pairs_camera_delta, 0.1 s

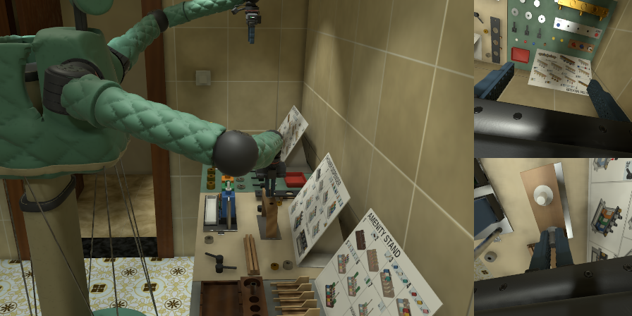R 126 134 1590, -1 93 36, 100 -1 4, 9. L 68 -569 1998, -1 94 35, -4 -35 94, 110. Base. Camera 835, 1 -94 -35

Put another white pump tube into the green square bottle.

R: position x=+1 y=-23 z=-9 rotation rx=+0.0 ry=+0.0 rz=+0.1 grip=-9 | L: position x=+0 y=+0 z=+0 rotation rx=-0.1 ry=+0.0 rz=+0.0 | base forward=+0 left=+0 turn_left=+0.0
